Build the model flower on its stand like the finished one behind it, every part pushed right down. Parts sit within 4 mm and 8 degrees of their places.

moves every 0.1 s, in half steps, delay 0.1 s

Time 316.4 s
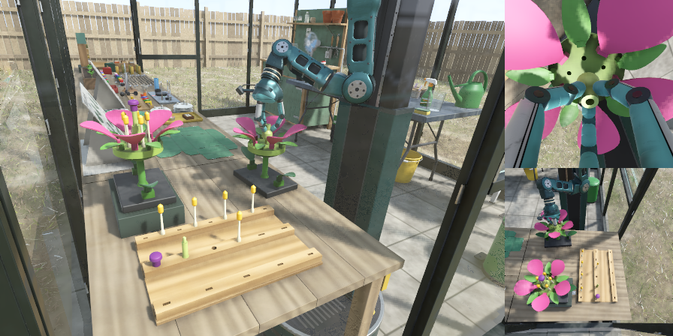C524 R514575499504600505564493576014t500486651i513507652m485509652e580537484

R500502500
R502506501
R502512501
R500510500
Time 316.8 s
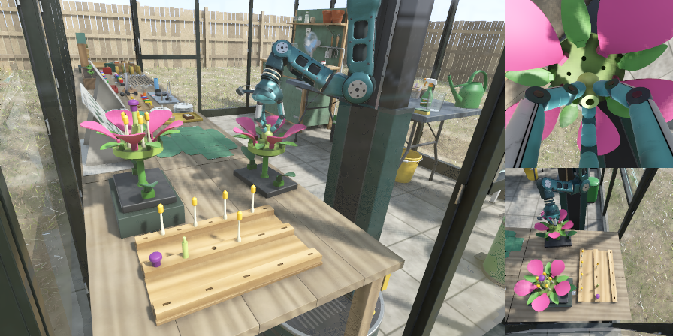C524 R514576499504600505564493576014t500486651i513507652m485509652e581537484

Rt500514493i481489488m520488488
Rt500516491i479488486m523487485
Rt500518490i477486484m525485483
Rt500519489i475486482m526485482
R500508500t500520488i474485481m528484480
R500514500
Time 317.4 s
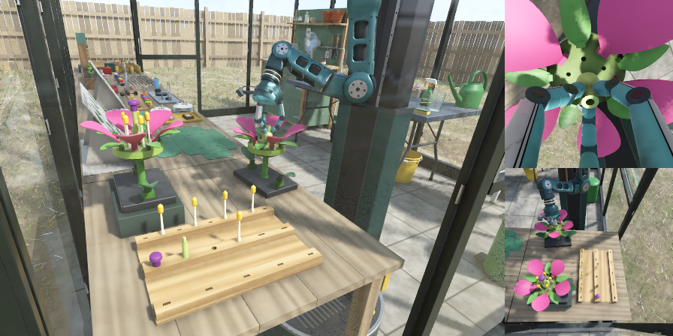C524 R514577499504600505564493576014t500487651i513507652m485509652e581537484

R500518500i473484480
R500520500m528483480
R500522500
R500522500
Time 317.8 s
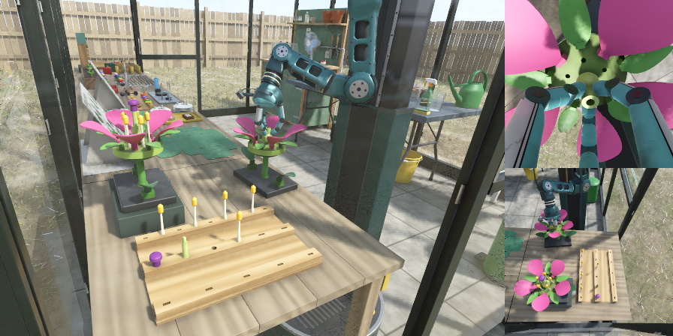C524 R514579499504600505564493576013t500487651i513507652m485509652e581537484

R500522500
R500524500
R500526500
hold
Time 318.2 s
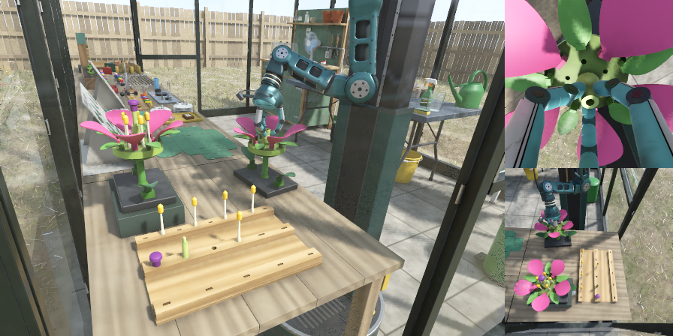C524 R514580499504600505564494576014t500487651i513507651m485509652e582537484

R500520500
R500506500
R500500500
R500500500
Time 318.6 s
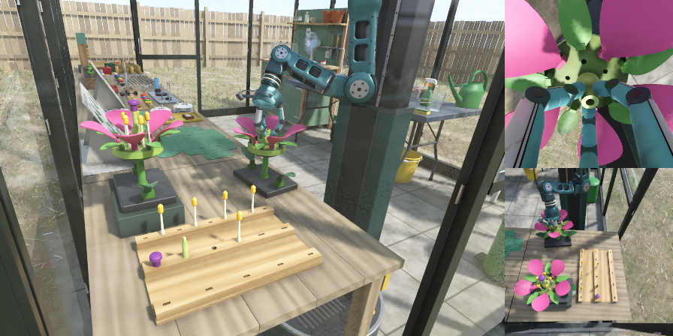C524 R514580499504600505564493576013t500487651i513507652m485509652e581537484

hold
Rt500518490i476486483m526485483
Rt500514493i481489488m521488488
Rt500507497i490494495m511494495
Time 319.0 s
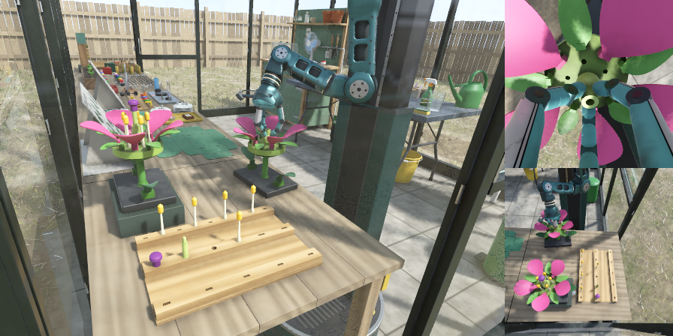C524 R514580499504600505564493576014t500487651i513507652m485509652e582537484

R499500502t500500499i499500500m501500500
Rt500499500i501500500m499500500
Rt500499500i501501500m499501500
Rt500499499i501501499m499501499
Rt500498499i502501499m498501499
Rt500497499i503501499m497502499
Ri502501500m498501500
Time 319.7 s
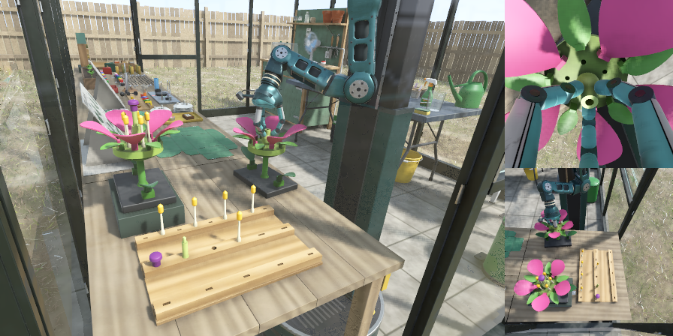C524 R514580499504600505564493576019t500484651i515509652m482510652e581537484

Rt500497501i503502501
Rt500497502m500500501
R500494500
R500484500t500498501
R500470500i501501500
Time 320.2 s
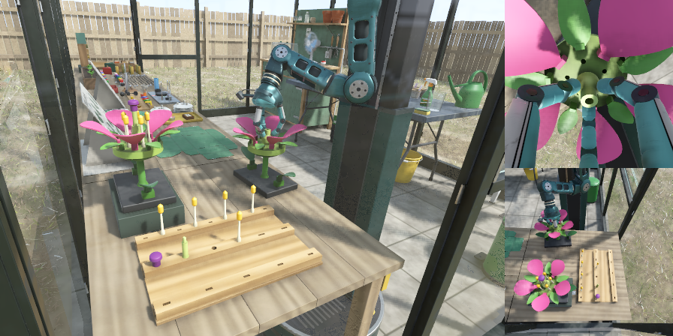C524 R514579499504600505564493576026t500479652i518510652m480511652e581537484

R500460500t500499500
R497450486500496500500
R492444463497486501500
R486452440497476501500
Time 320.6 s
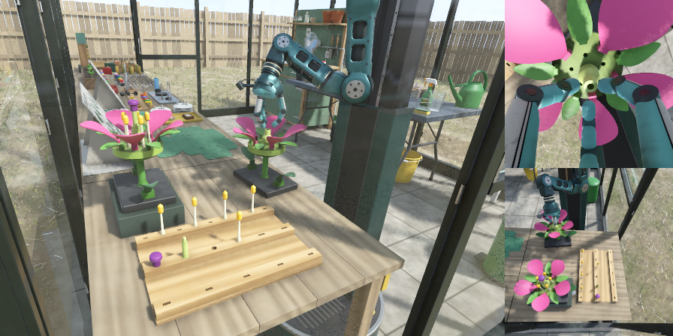C524 R514570497504600505562494578028t500478652i519511652m481511652e579537485

R477470423497468501500
R470488413498466499500
R467500409498464499500
R466508407497464501500
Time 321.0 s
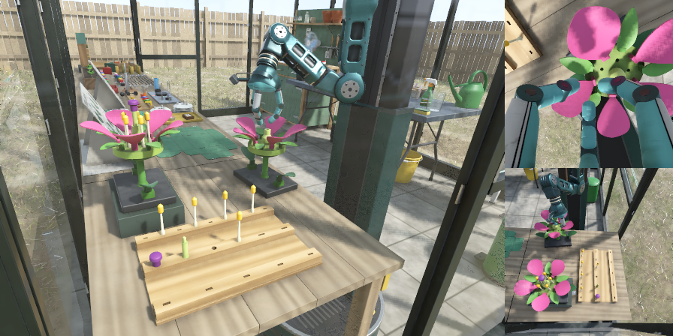C524 R509564481502600505543494590028t500478652i519511652m481511652e573538489

R466516407496464501500
R469522410498466499500
R470526417498468499500
R478522439497476501500
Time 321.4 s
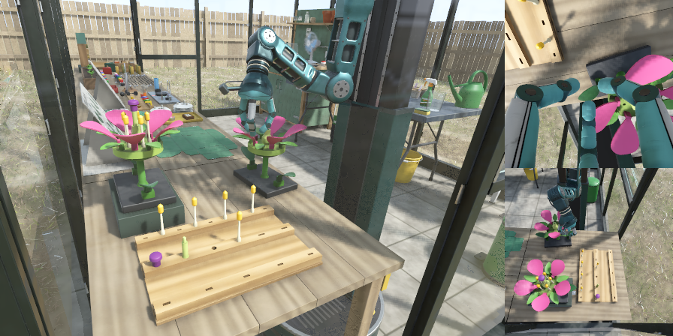C524 R502567461501600505519495598028t500478652i519511652m481511652e564538489

R489512471
hold
hold
R499500502500500500500
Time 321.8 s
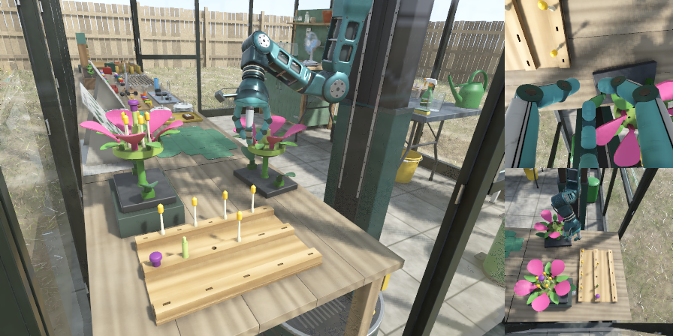C524 R500570455500600504511496599028t500478652i519511652m481511652e560538488

hold
hold
hold
B501500500
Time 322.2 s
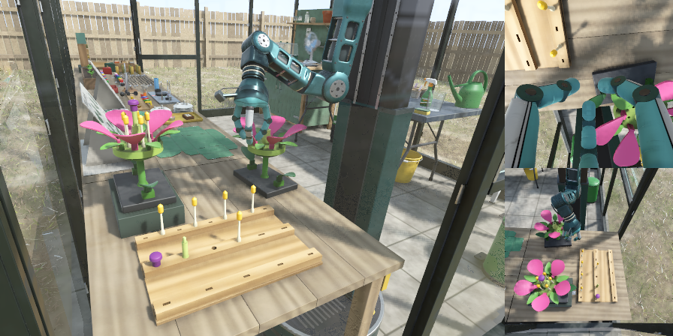C524 R500570455501600504511496599028t500478652i519511652m481511652e560538488

B510500500
B525500500
B540500500
B548500500
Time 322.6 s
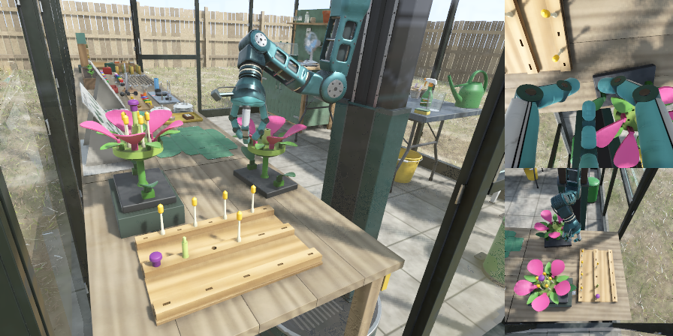C524 R496569453500600504511496599028t500478652i519511652m481511652e556538485

B549500500
B541500500
B526500500
hold
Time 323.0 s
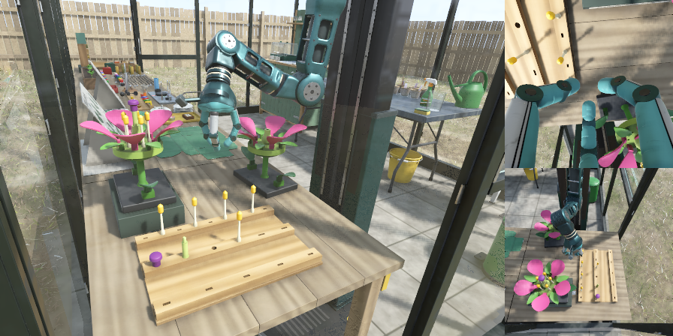C524 R479570441501600505511495599028t500478652i519511652m481511652e540538474

hold
hold
R502500501
hold
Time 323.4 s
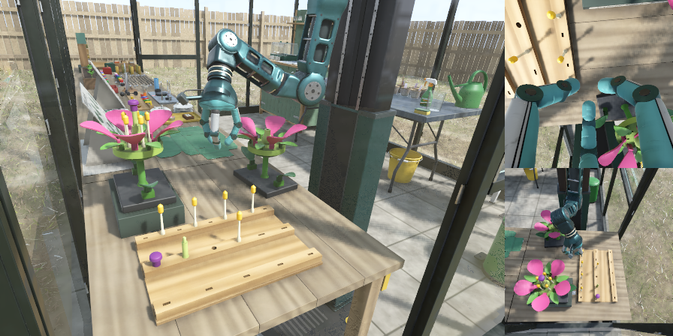C524 R479569442500600504511496599028t500478652i519511652m481511652e538538473

hold
hold
hold
hold
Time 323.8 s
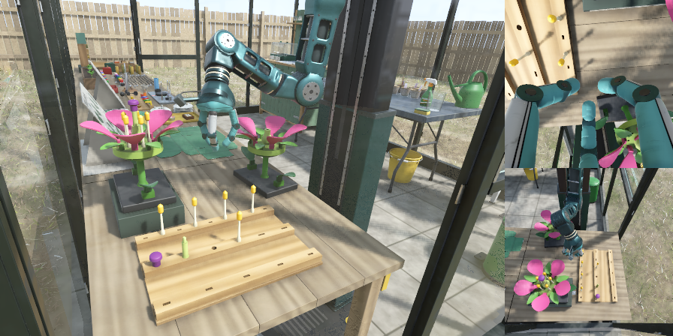C524 R478570441501600504511496599028t500478652i519511652m481511652e538538473

hold
R485514465500488500500
R472528430502474501500
R459538415502466501500
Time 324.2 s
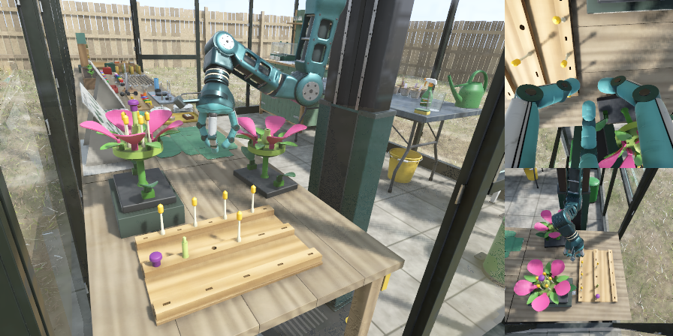C524 R477572436500600504505496600028t500478652i519511652m481511652e537538472

R450540416502464501500
R442540419500464500500
R437538428500464500500
R435538438500466500500
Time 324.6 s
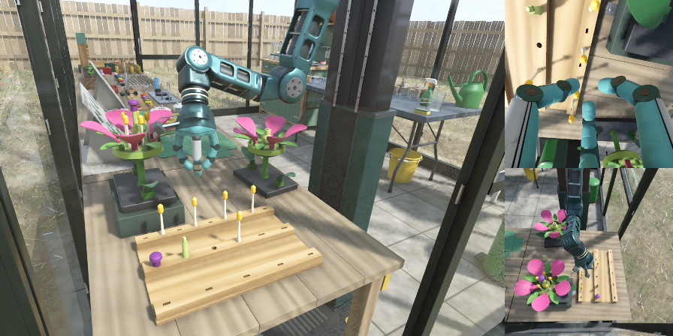C524 R466580419499600506479494598028t500478652i519511652m481511652e523534464

R434536448500470500500
R440532461500476500500
R444528473499480502500
R456522486499484502500
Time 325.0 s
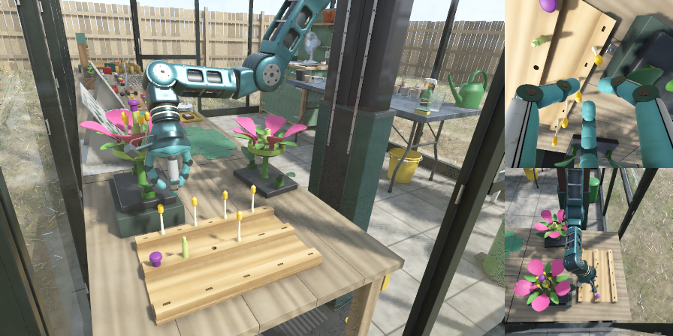C524 R453587409498600507460493591028t500478652i519511652m481511652e506526454

R468514495499490502500
R484508498
hold
R500500500
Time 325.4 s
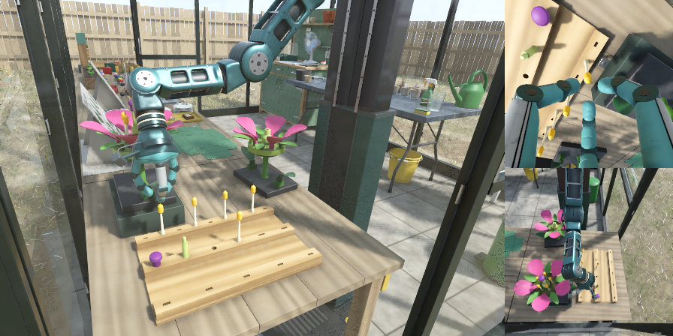C524 R447590407497600507454493589028t500478652i519511652m481511652e498519450

hold
R500502500
R499520502
R499536502
R501540503
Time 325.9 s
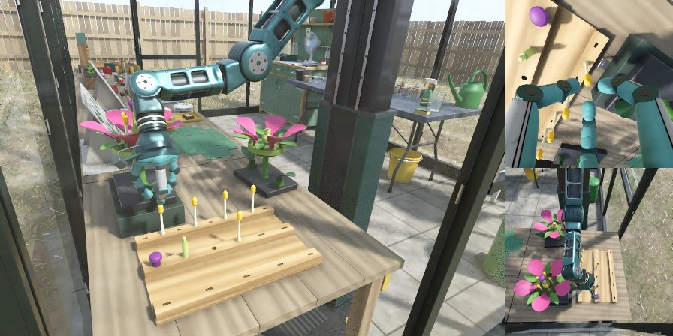C524 R447593408497600507454493589028t500478652i519511652m481511652e498519450

R499534502
R500526500
R500518500
R502512501
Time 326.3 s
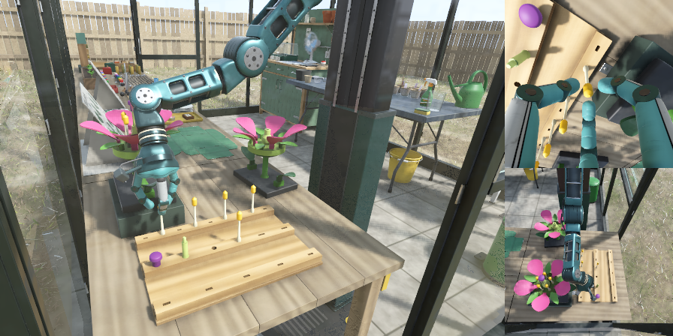C524 R447600408497600507454493589028t500478652i519511652m481511652e495516448

hold
hold
hold
Rt500505500i496498500m504498500
hold
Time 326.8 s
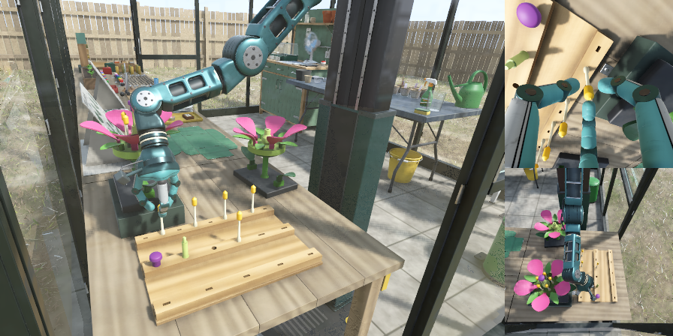C524 R447601408496600506454493589028t500478652i519511652m481511652e494516448

Rm504497500
Rt500505500i496498500m505497500
Rt500505500i496498500
Ri496498500m505497500
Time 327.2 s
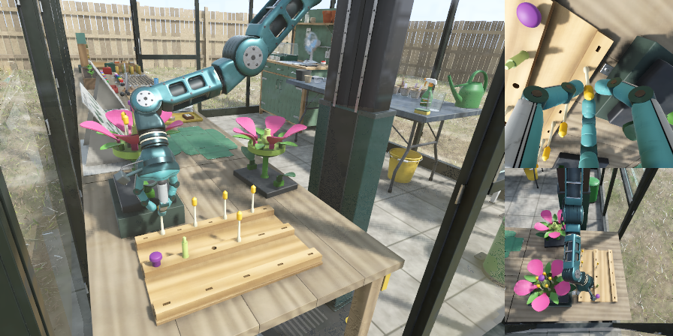C524 R447601408497600506454493589016t500484652i515509652m486508653e494516448

Rt500505500i496498500m505497500
Rt500505500i496498500m505497500
Rt500503498i495497497m505497497
Rt500510494i485491491m515491490
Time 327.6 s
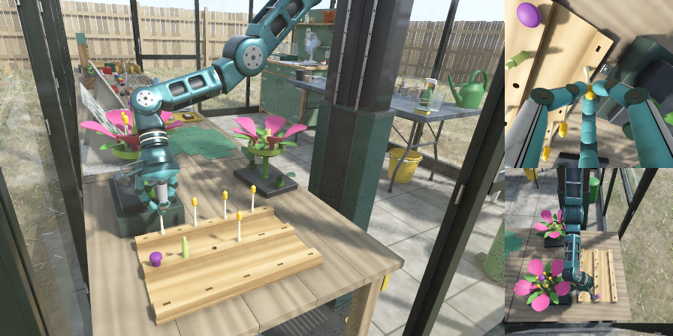C524 R447600408496600506454493589009t500488653i512507653m489507654e494516448

Rt500518489i476486483m524486482
Rt500520487i475486481m526485480
R500496500t500519488m525486481
R500490500
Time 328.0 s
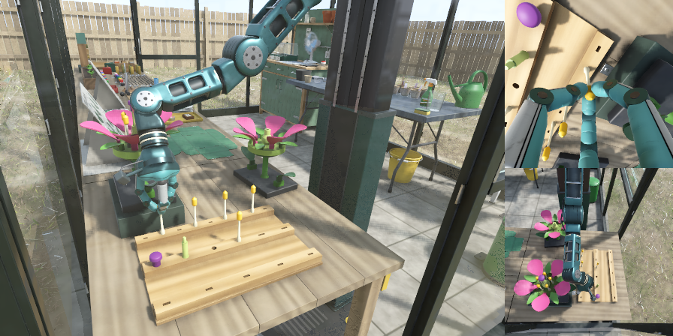C524 R447601408497600507454493589006t500490651i511506652m490506652e494516448

R500480500t500518489
R500468500
R502450501
R506430500500502500500
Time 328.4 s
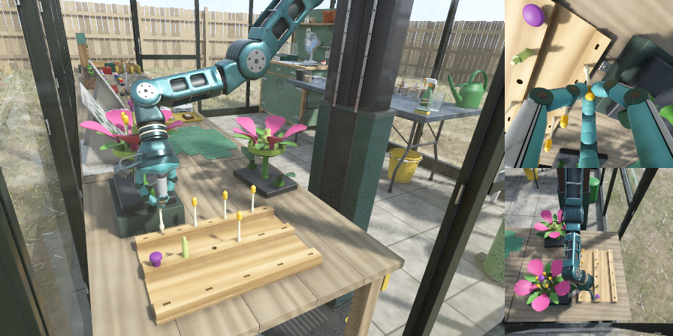C524 R447597408496600506454493589006t500490651i511506652m490506652e496518449

R518422504498508499500
R529422513498516499500
R538424524498522499500
R542424537498528499500
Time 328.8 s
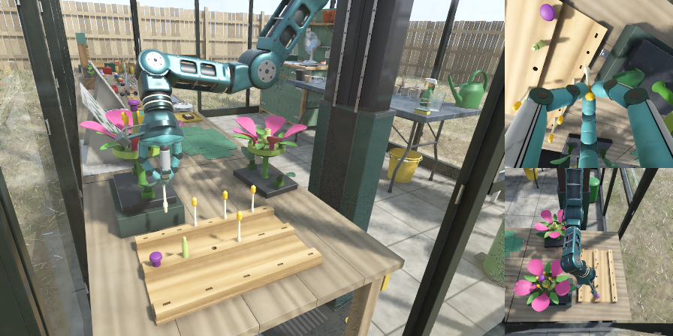C524 R450581409496600505459494591006t500490651i511506652m490506652e503524453

R544424548496532499500
R543422558494536498500
R538424565494538498500
R532430571496540499500
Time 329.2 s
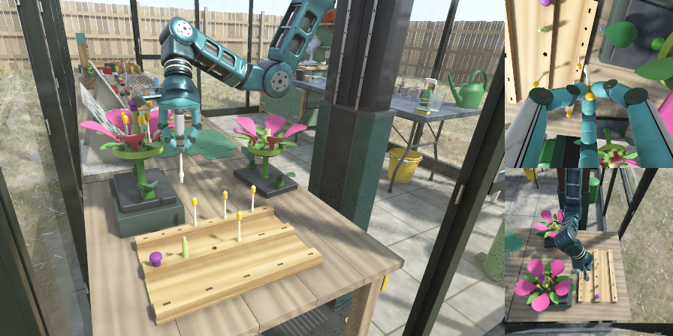C524 R459565418497600503480497598006t500490651i511506652m490506652e513530460

R527440573496540499500
R519452571496536501500
R513468553496526501500
R506486525498514499500
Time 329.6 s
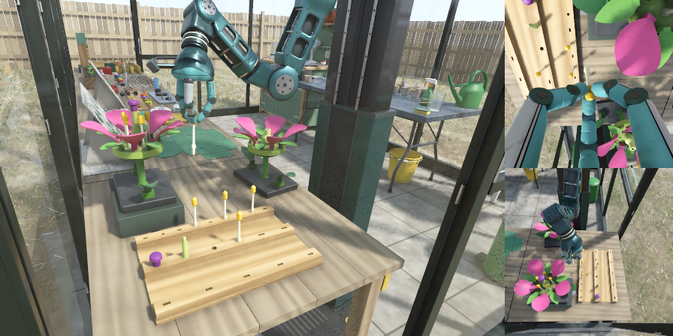C524 R465551435497600499511501599006t500490651i511506652m490506652e518533467

hold
R498502499503500499500
hold
hold
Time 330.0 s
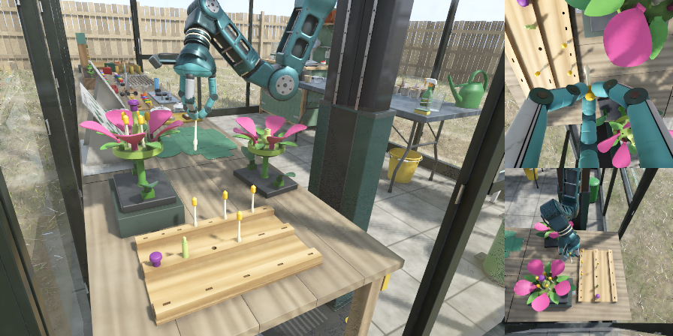C524 R465550437497600499514502599006t500490651i511506652m490506652e519534468

R500498500 B497500500
B487500500
B472500500
B458500500
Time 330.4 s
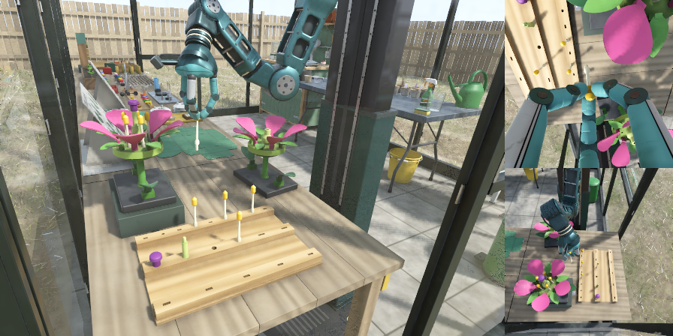C524 R467550438498600499514501599006t500490651i511506652m490506652e520534469

B448500500
B441500501
B438500501
B440500501
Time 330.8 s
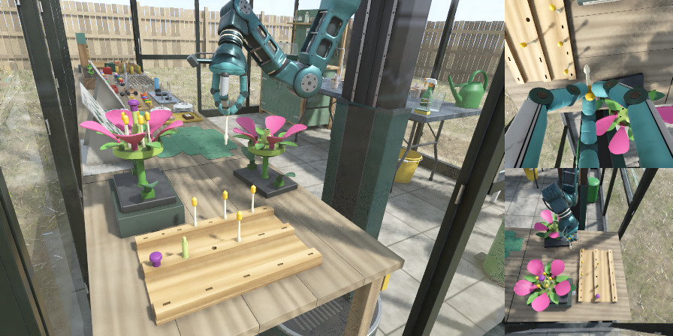C524 R484550449498600499514501599006t500490651i511506652m490506652e537534480

B445500500
B454500500
B467500500
B481500500
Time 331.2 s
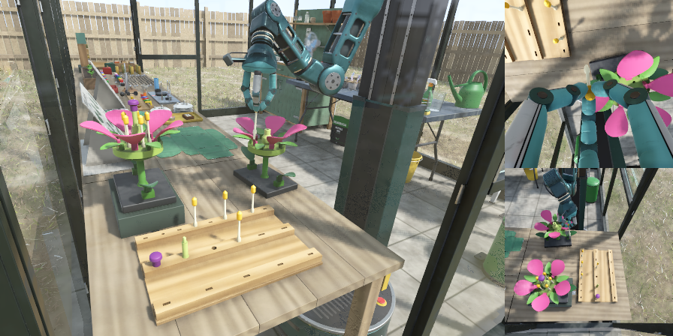C524 R505549464497600499514501599006t500490651i511506652m490506652e557534494

R493504495
hold
hold
hold
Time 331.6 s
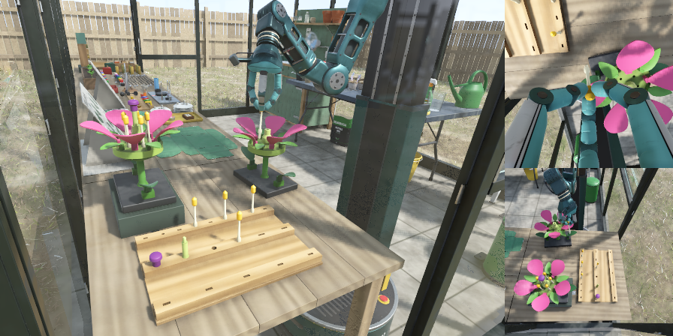C524 R507550465498600499514501599006t500490651i511506652m490506652e561534496

hold
hold
hold
hold
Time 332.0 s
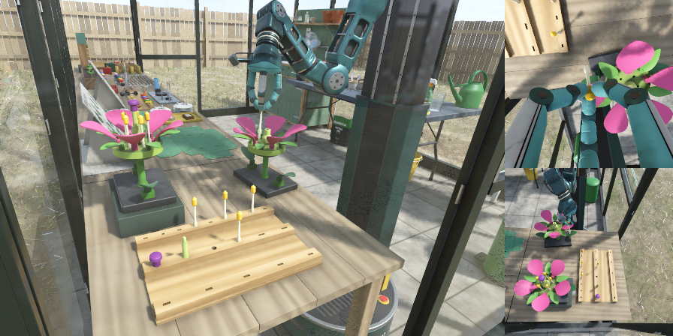C524 R507550465498600499514501599006t500490651i511506652m490506652e561534496

hold
R503492522497512501500
R508482550495524502500
R512476566494530504500
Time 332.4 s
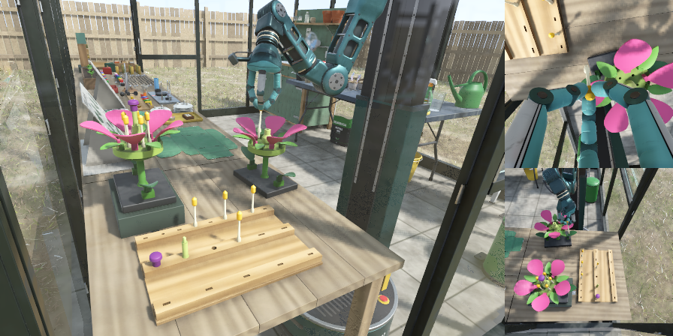C524 R507549468497600498519502598006t500490651i511506652m490506652e561534497

R512476568494532504500
R509482569495532502500
R506490570497532503500
R510498574499534502500
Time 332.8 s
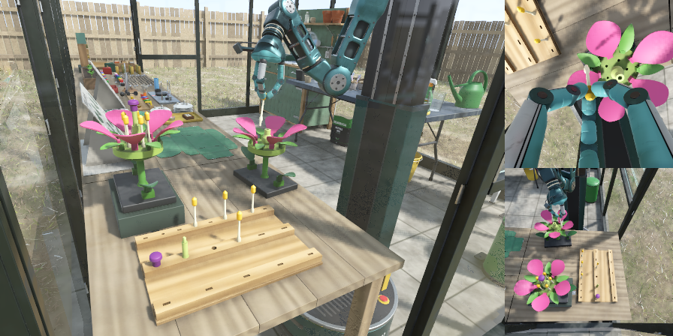C524 R509544482493600494541508591006t500490651i511506652m490506652e566535502

R514504579500534500500
R514512579503532497500
R511518574504528495500
R505520557504522495500
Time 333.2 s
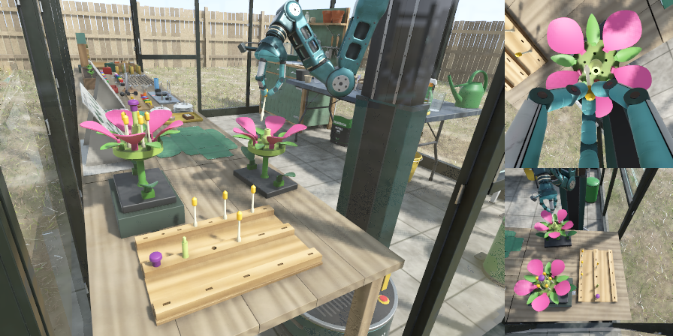C524 R511545497493600496560508580006t500490651i511506652m490506652e571537506

R500518540503518497500
R499510521
hold
hold
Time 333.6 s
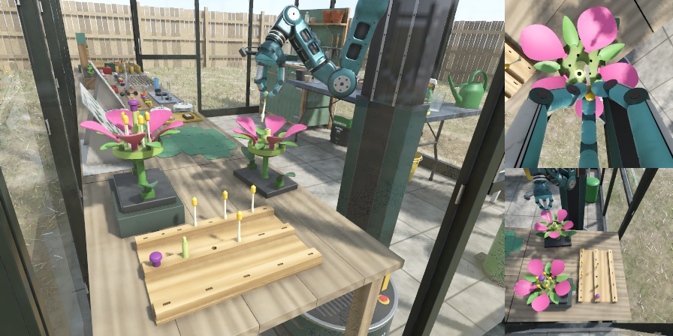C524 R512549506495600498570505572006t500490651i511506652m490506652e574537507

hold
R498526499505498493500
R496554499509498486500i475486481m525487481
R499566497510498484500m525487481
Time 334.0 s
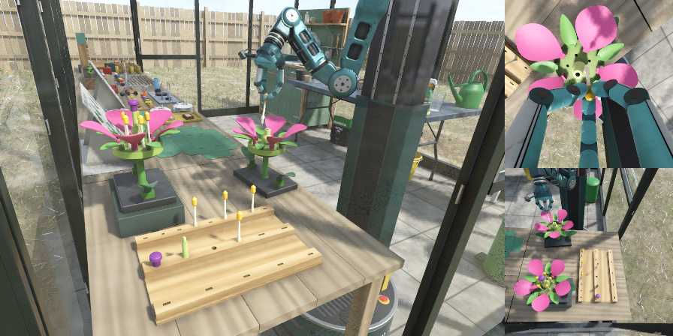C524 R512552506498600500569501572006t500490651i511506652m490506652e574537507

R499560497509496486500m525487481
R500546500t500518490m525487482
R500534500m525487482
R502518501500500500500m525487481
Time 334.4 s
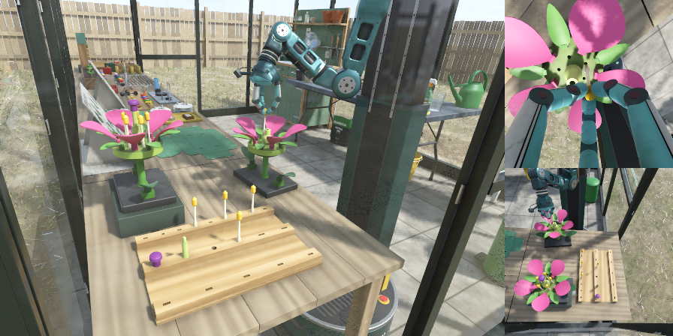C524 R512564506506600506567492573006t500490651i511506652m490506652e576538506

Rm525487481
Rm525487481
Rm525487481
Rm525487481
R499502497m525487481
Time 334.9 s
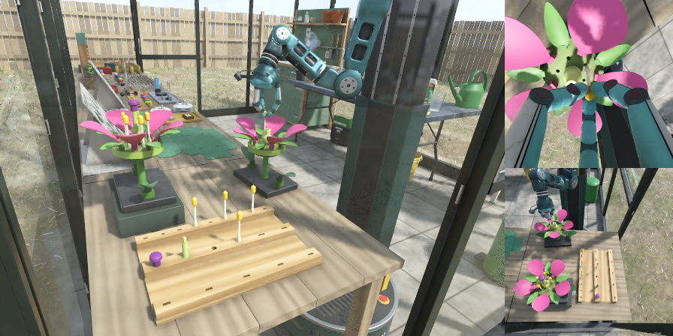C524 R512565506506600506567492573006t500489652i511506652m490506652e578538506

R499506497m525487481
R499508497m525487481
R498506499m525487481
R500508500m525487481
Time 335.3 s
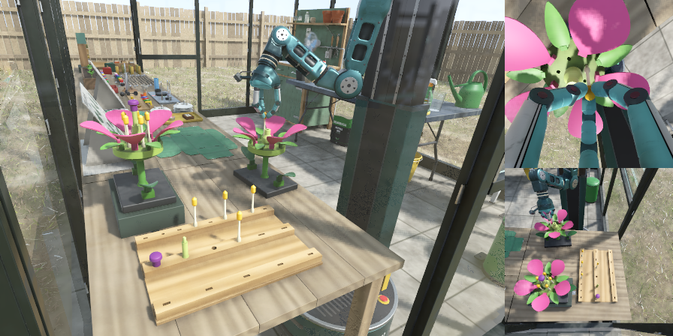C524 R512566506506600506568492573006t500489652i511506652m490506652e578538505

R500510500m525487481
R500508500m525487481
Rm525487482
Rm525487482
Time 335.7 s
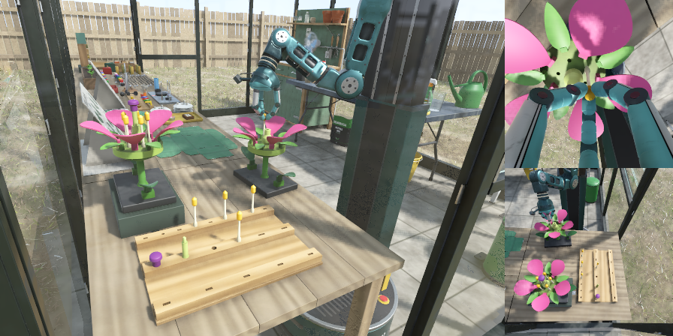C524 R512567506506600506568492573006t500489652i511506651m490506652e579538505

Rm525487482
R502504501t500520488i473484479m527486480
R502508501t500521487i472483477m529485478
R502514501t500522486m529485477
R502518501m529485477
R502518501m529485477
